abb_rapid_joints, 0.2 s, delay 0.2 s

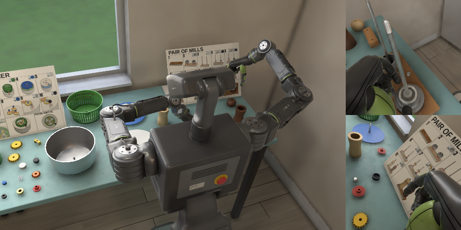R joints 86 71 -71 73 118 -83 -33, 482 -411 213, -18 19 -96, 74 67 0, 53, tips 15 0 125, 15 91 125, 6 44 74, -10 40 66, -21 39 59. L joints 74 3 -92 81 113 -60 -24, 309 -157 38, -42 8 -90, 17 99 0, 24, tips 17 -20 106, 16 -74 108, 6 -44 74, -10 -40 66, -21 -39 59. Torso joints 371. Base. Camera -544 342 1079, 68 -30 -67, -35 -94 6
T_ROB_R: MoveAbsJ [86.2,70.9,-70.6,73.2,117.5,-83.4,-33.0], vmax, fine, tool0;
T_ROB_R: g_MoveTo 52.5;
T_ROB_R: Set_thumb [15.3,0.0,124.6];
T_ROB_R: Set_index [14.8,91.5,124.6];
T_ROB_R: Set_middle [6.2,43.5,74.2];
T_ROB_R: Set_ring [-9.7,40.5,66.1];
T_ROB_R: Set_little [-21.2,39.1,59.5];
T_ROB_L: MoveAbsJ [73.8,2.7,-91.8,80.5,112.5,-59.9,-24.4], vmax, fine, tool0;
T_ROB_L: g_MoveTo 24.1;
T_ROB_L: Set_thumb [16.6,-19.8,106.4];
T_ROB_L: Set_index [16.4,-74.0,108.1];
T_ROB_L: Set_middle [6.4,-43.7,73.9];
T_ROB_L: Set_ring [-9.7,-40.0,65.9];
T_ROB_L: Set_little [-21.1,-39.2,59.2];
Set_torso [371.2];
Set_base [0.0,0.0,0.0];

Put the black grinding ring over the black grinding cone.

T_ROB_R: MoveAbsJ [80.3,74.8,-73.6,90.3,108.6,-62.4,-5.7], vmax, fine, tool0;
T_ROB_R: g_MoveTo 30.2;
T_ROB_R: Set_thumb [16.3,16.1,106.7];
T_ROB_R: Set_index [15.8,76.5,108.0];
T_ROB_R: Set_middle [6.2,43.3,73.9];
T_ROB_R: Set_ring [-9.8,40.4,65.3];
T_ROB_R: Set_little [-21.0,39.1,59.5];
T_ROB_L: MoveAbsJ [76.9,2.9,-87.0,73.6,116.5,-67.9,-29.0], vmax, fine, tool0;
T_ROB_L: g_MoveTo 24.8;
T_ROB_L: Set_thumb [16.7,-18.8,106.4];
T_ROB_L: Set_index [16.4,-75.0,107.1];
T_ROB_L: Set_middle [6.4,-43.7,74.1];
T_ROB_L: Set_ring [-9.8,-40.1,65.9];
T_ROB_L: Set_little [-20.8,-39.1,59.3];
